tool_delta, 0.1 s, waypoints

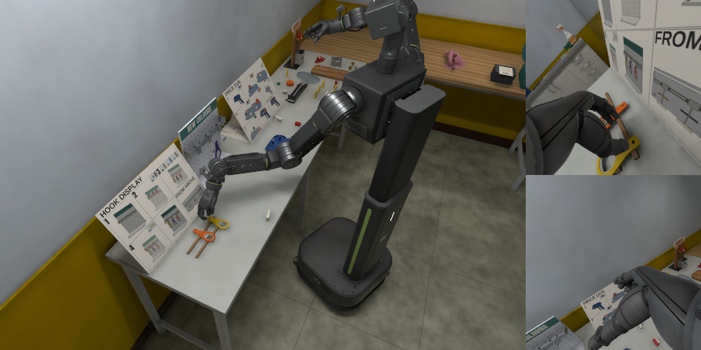R 198 601 1428, -79 54 -29, -30 7 95, 81, tips 13 -10 103, 18 89 104, 3 90 105, -11 90 102, -24 88 86. L -230 1095 891, -1 100 -1, 44 1 90, 34, tips 13 -16 105, 20 -63 105, 5 -63 105, -8 -34 55, -18 -33 50. Base. Camera 1154, 0 70 71, 100 0 0

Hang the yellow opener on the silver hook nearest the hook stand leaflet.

R500500500500500500500 L468509504499500504507t500504500i500496500m500496500r500500500l500500500 B500501500
